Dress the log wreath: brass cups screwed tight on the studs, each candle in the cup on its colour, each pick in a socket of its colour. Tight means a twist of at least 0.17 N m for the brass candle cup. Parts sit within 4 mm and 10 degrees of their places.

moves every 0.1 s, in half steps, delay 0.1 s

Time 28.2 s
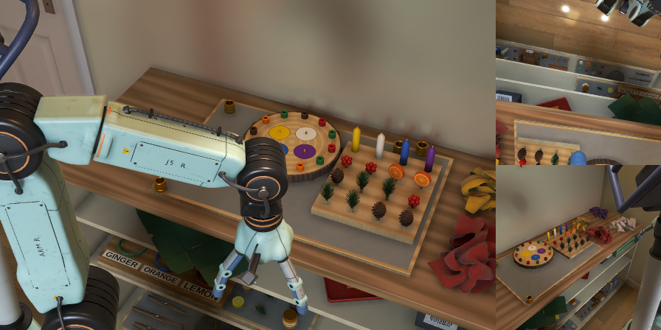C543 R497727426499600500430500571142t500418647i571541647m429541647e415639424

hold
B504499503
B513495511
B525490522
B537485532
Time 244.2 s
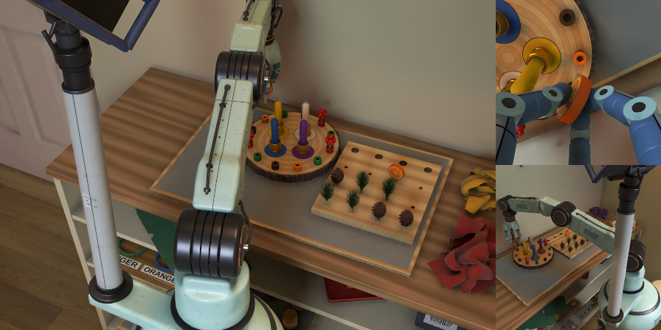C543 R502776626500600499492501600004t500486647i505505645m494505645e488704541

R500530500
hold
hold
hold
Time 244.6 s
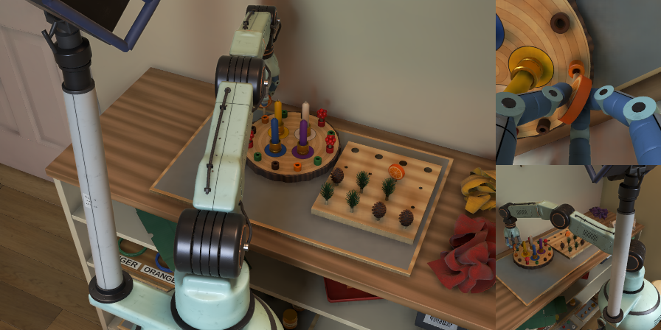C543 R501784627500600500492500600004t500486647i505505645m494505645e488706542

R502506502497500504500
R504514503495500505500
R504520501
R502518500
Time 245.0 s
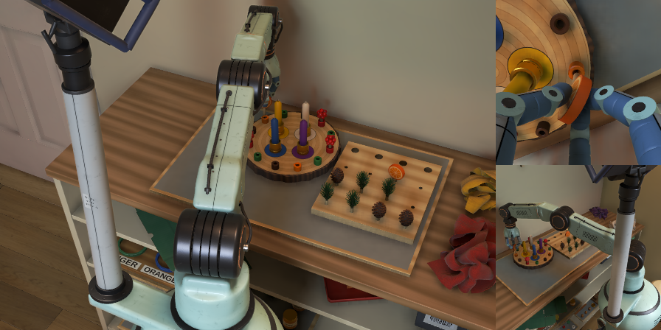C543 R502785627498600498492502600004t500486647i505505645m494505645e489711543

R500516502
R500520502
R500522502
R500520500
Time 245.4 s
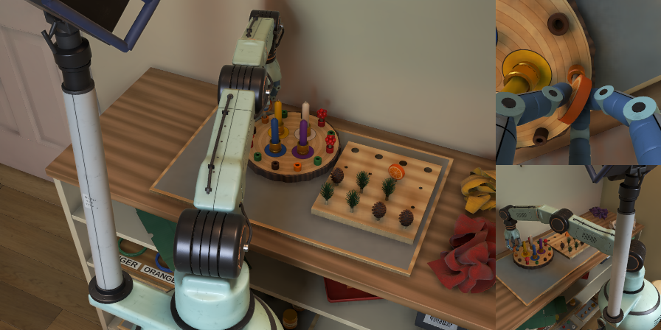C543 R502789627498600498492502600004t500486647i505505644m494505645e489714544

R500514500
hold
Rm512491492
hold
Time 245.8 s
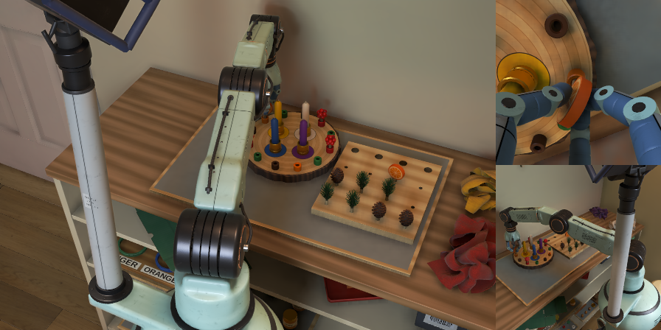C543 R502792627498600498492502600004t500486647i505505644m494505645e489715544

Rt500511495i491493494m509493494
R500500500t500504498i497498498m503498498
Rt500499500i501500500m499500500
Rt500497500i503501500m497501500
Rt500495500i504502500m496502500
Rt500489500i512506501m489505501
Rt500491499i513506501m488505501
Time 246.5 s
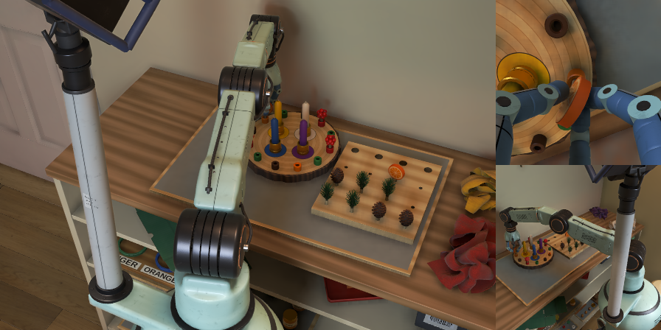C543 R502792627498600498492502600010t500482647i508507645m491507645e489715544

Rt500496499i510504501
Ri505501501m495502501
Ri502500501
Rt500501501
Rm499500500
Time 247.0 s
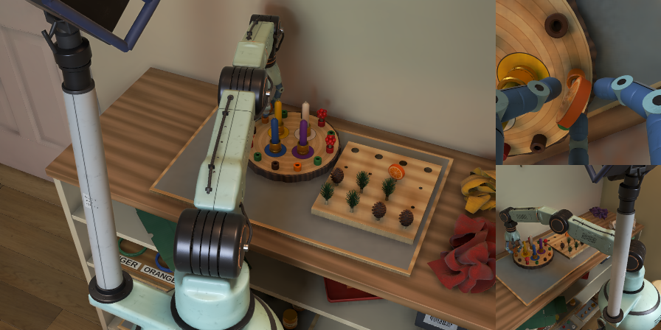C543 R502792627498600498492502600032t500475646i520512646m480512647e489715544

R500494500
R500476500
R502452500
R507426495
R518412487498504500500
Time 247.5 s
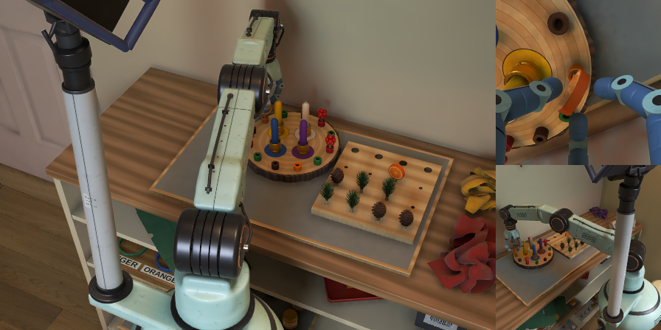C543 R502788627498600498492502600032t500476647i521512646m479512646e489713543

R539422470498510500500
R560440453500514500500
R574466441500516500500
R581490438500518500500
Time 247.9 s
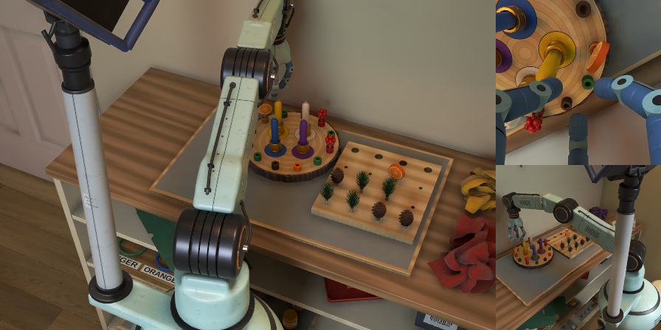C543 R508771623498600498497502600032t500476647i521512646m479512646e493697538

R581506438500520498500
R583512436500522498500
R583516436500522500500
R583516436500522500500
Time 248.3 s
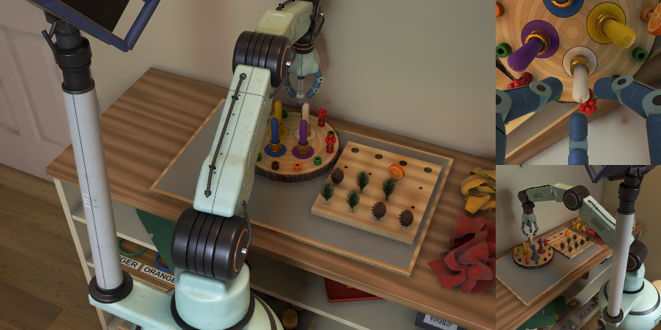C543 R528770607499600499514501599032t500476647i521512646m479512646e501684529

R583516436498522498500
R583514436498522498500
R581516436500522500500
R583516436500522498500
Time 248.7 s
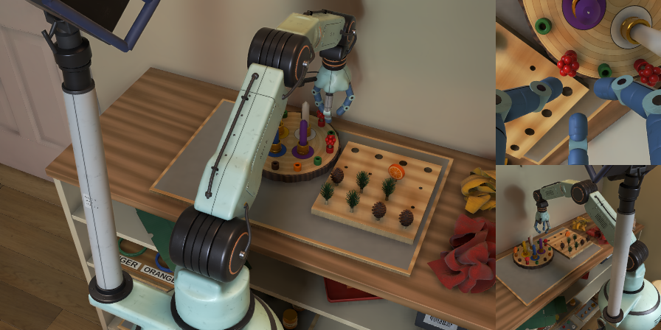C543 R546773593499600499530501595032t500476647i521512646m479512646e509680522

R583516436500522498500
R583516436500522498500
R581520438500522500500
R581524438500522500500
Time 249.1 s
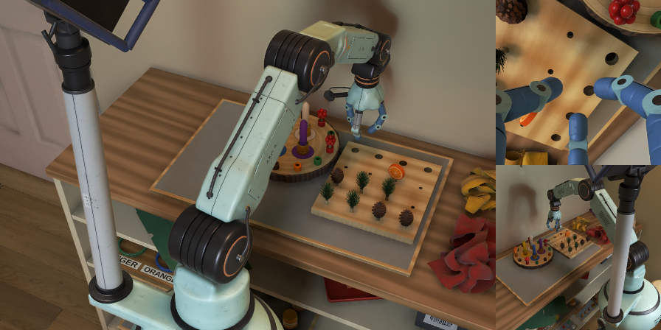C543 R562776581499600500544500590032t500476647i521512646m479512646e518678515

R578534440498520498500
R572542445498518498500
R548556463500514498500
R525562482
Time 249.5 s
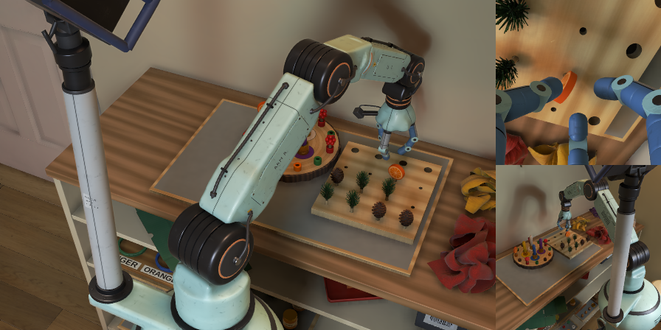C543 R581784566499600500559500581032t500476647i521512646m479512646e527682511

R507554493500502500500
R500542498
R500524500
hold
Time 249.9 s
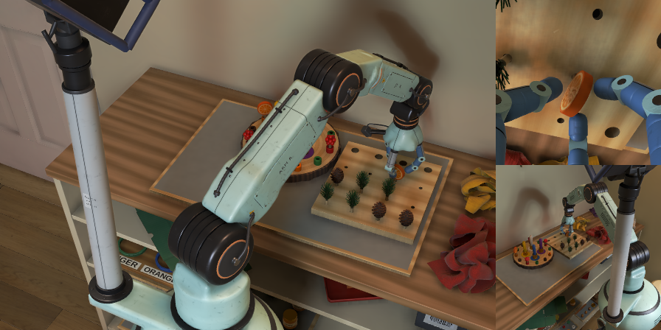C543 R585796563499600500562500579032t500476647i521512646m479512646e531688512

hold
hold
R500500502500502500500t500506500i496497500m504498500
R500500502500504500500
